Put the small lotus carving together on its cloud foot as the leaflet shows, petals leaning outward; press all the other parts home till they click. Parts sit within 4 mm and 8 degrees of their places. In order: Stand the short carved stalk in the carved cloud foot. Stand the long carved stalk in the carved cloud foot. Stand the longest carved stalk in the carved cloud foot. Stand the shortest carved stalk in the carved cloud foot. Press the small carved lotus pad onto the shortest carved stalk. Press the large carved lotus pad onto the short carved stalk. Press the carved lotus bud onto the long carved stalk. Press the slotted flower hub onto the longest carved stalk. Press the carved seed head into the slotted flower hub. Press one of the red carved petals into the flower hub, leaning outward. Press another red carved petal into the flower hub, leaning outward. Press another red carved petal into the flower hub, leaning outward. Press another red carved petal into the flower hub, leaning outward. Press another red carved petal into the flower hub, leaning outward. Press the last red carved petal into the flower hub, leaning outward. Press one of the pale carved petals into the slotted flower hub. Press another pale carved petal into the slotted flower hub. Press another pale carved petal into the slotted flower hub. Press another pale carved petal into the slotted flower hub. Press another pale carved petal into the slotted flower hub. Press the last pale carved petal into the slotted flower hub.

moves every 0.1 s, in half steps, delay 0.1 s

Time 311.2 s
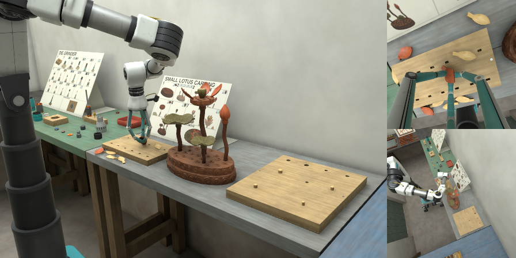C518 R442627593500600510492510401005t500480697i504500699m497500698e477521511

R497476500
R497468500
R497466500t500508498
R497468500
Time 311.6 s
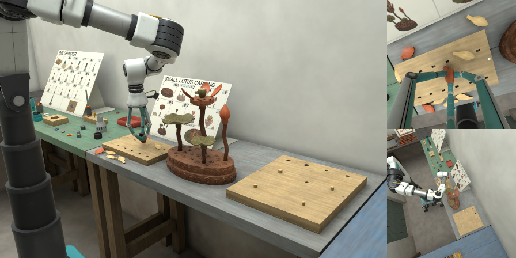C518 R442623593501600510492510401005t500481697i504499699m497499698e477520510

R497478500
hold
hold
hold
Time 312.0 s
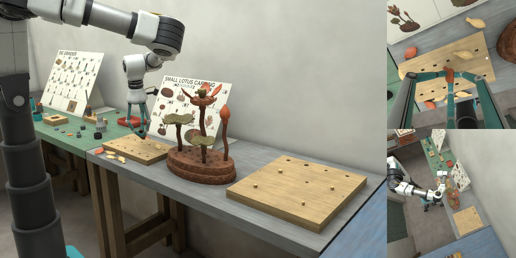C518 R442620593500600509492509401005t500481697i504499699m497499698e478518510

hold
R499498501497510506500
R500498506494520508500
R500500511488536516500
R498502515483550523500
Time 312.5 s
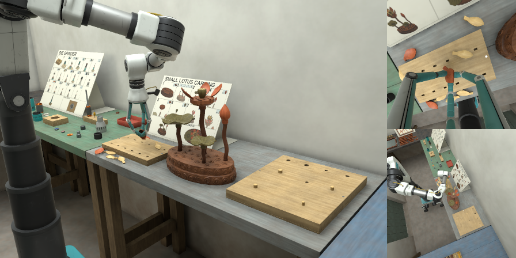C518 R442620593498600507486507401005t500481697i504499699m497499698e478518510

R499504520478564529500
R498504521473572530500
R499504523469576528500
R499506523465576527500
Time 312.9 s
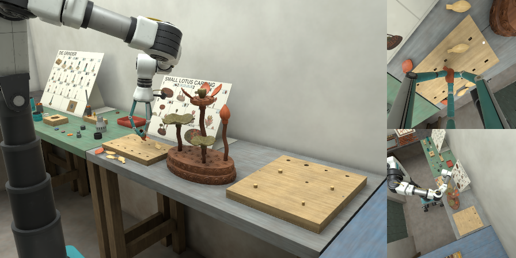C518 R442621595483599498452490413005t500481697i504499699m497499698e475522514

R501506521464574525500
R499508520462568521500
R498512515468556516500
R498514513475540512500
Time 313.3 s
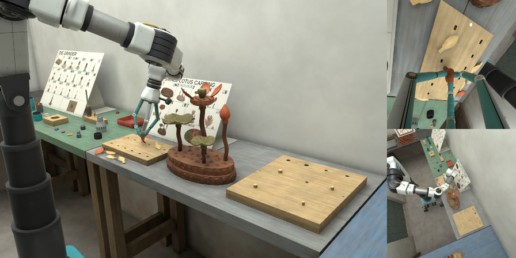C518 R441622598467593488425466443005t500481697i504499699m497499698e471527521

R497514508484524506500
R497512503491512502500
hold
R497504500
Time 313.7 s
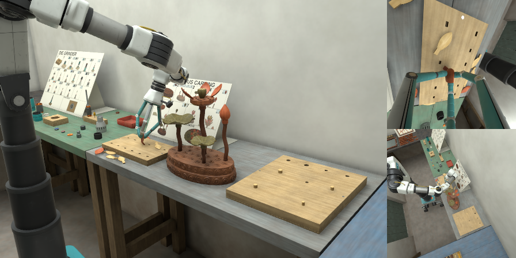C518 R441624599461591485420458457005t500481697i504500699m497499698e468529525

hold
hold
R497502500500500500500t500497500i503505501m496505501
Rt500495500
Rt500494501
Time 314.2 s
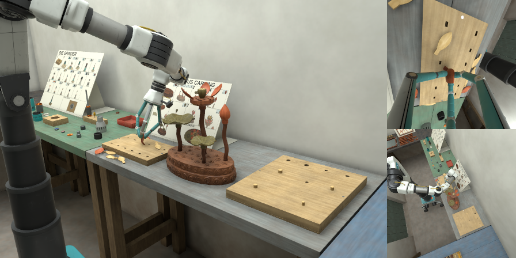C518 R441624599461591485419458458005t500481697i505501699m496500699e468529526

R497500500
Rt500498502
Rt500498502
hold
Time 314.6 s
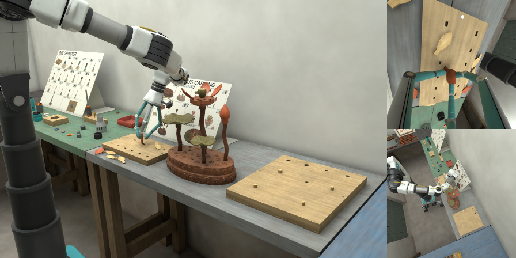C518 R441624599461591485420458458015t500475698i507505700m493504699e468530526

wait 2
R497496500503500489500
R496494498508502476500
R493490498513502469500
R492490497514502465500
